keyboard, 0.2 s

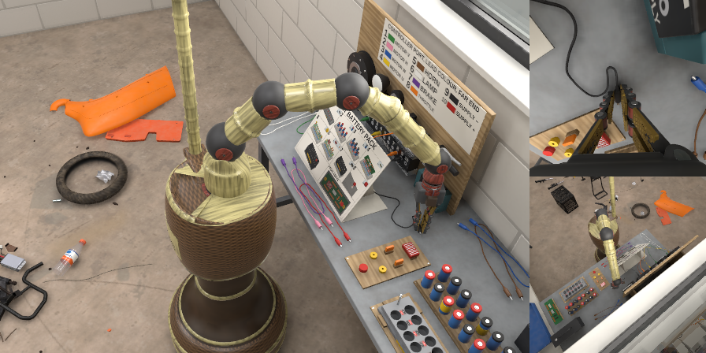R 567 1460 1167, -1 99 -15, 100 1 -5, 13. Base. Camera 1483, 1 72 69, 100 -1 0

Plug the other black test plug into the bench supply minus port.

> a1 s7 z10
